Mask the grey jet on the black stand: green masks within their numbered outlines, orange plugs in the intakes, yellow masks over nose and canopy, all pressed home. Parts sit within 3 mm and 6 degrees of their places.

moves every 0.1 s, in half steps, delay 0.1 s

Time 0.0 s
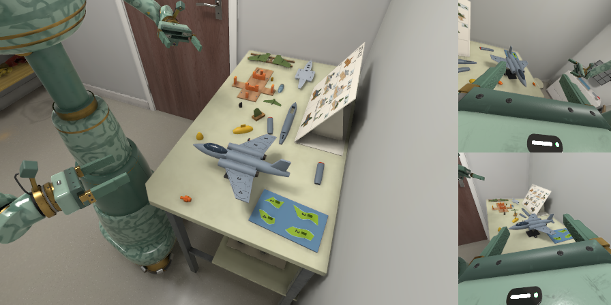C549 R433613338578508562561466428110e374538310 L457603462545511412419465454110e382546500

hold
R500500500498500499500
R504500501494500498500
R511502499487498494500
R517504499477498491500
R524504497468496486500
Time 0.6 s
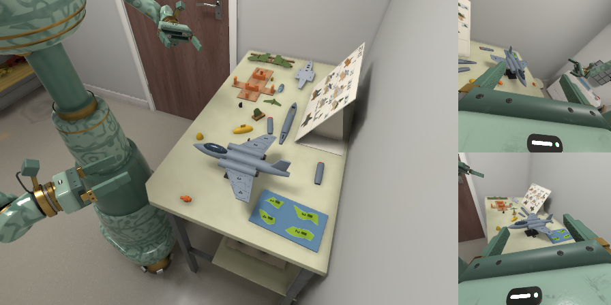C549 R435613338578510562560459431110e374538309 L457603462545511412419465454110e382546500

R529504496457494482500
R536506494450494479500e512484479
R542506491441492476500e517482477
R546504489434488476500e515480476
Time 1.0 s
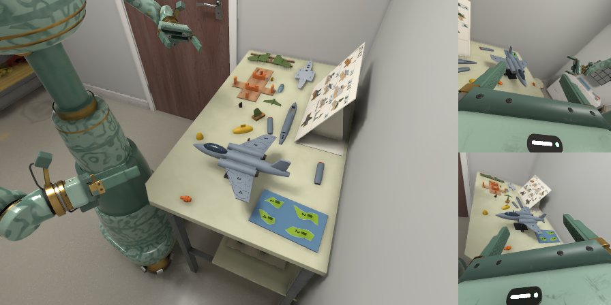C549 R442615337577519560554430453110e377535305 L457603462545511412419465454110e382546500

R550502485428484473500e512478473
R552500482422482471500e513476472
R555494478415478470500e513472469
R553490474411472472500e513468469
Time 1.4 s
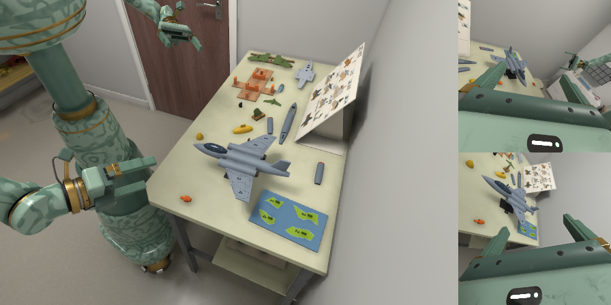C549 R453615334576535555539408506110e380530299 L457603462545511412419465454110e382546500

R551486470407466474500e513466469
R548478468403462475500e512464468
R544472464402458480500e509460468
R537466463402452483500e510460469
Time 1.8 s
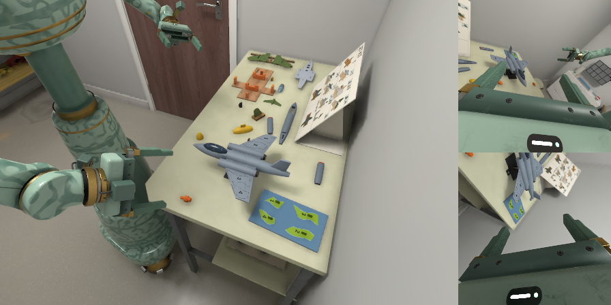C549 R466610326571558539506439579110e382522293 L457603462545511412419465454110e382545500

R531458461401446487500e509458471
R522452458401440492500e506458471
R516446456403438497500e505458473
R506440455405434501500e504458474
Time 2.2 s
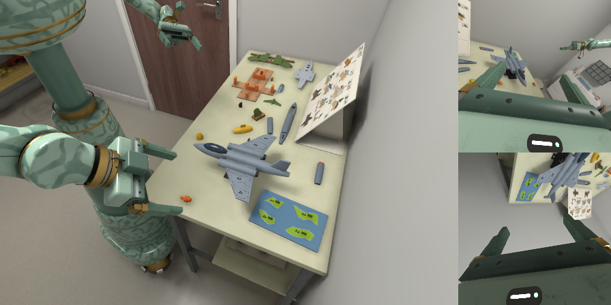C549 R471602318564574522468499595110e384513286 L457603462545511412419465454110e382546500

R499434455410432505500e501458477
R493430455413432510500e500460479
R489428457415434514500e500462482
R485426459419436518500e497464485
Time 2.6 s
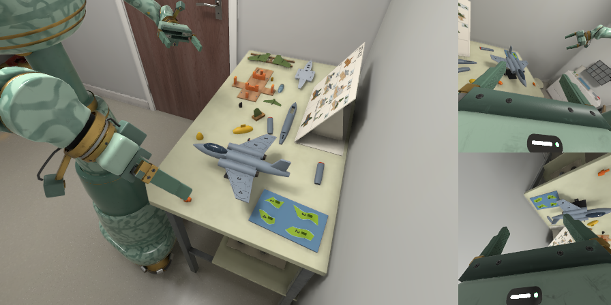C549 R471587309555583499427549549110e383504281 L457603462545511412419465454110e382546500

R482424459425438520500e494464485
R480426459431440523500e493468486
R479428463437446525500e493472489
R479432466441452523500e495472490
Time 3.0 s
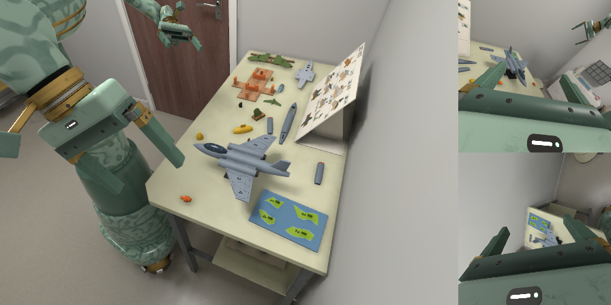C549 R467570300548584476412545482110e382496278 L457603462545511412419465454110e382546500

R481438470447458523500e494478492
R482444474455464522500
R486452480462470520500
R487460484469476515500
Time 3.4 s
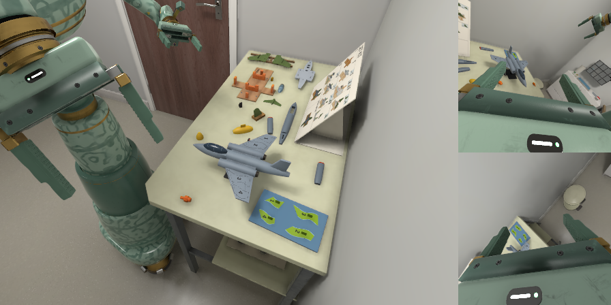C549 R462555293544579458421513440110e380491277 L457603462545511412419465454110e382545500

R491470489477482512500
R494480492485488508500
R497490495
hold
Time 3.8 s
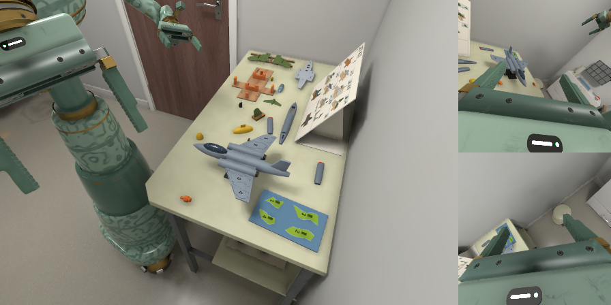C549 R461551291544577453427500432110e380489276 L457603462545511412419465454110e382545500

hold
R500500500500500500500
B503502504
B508507512
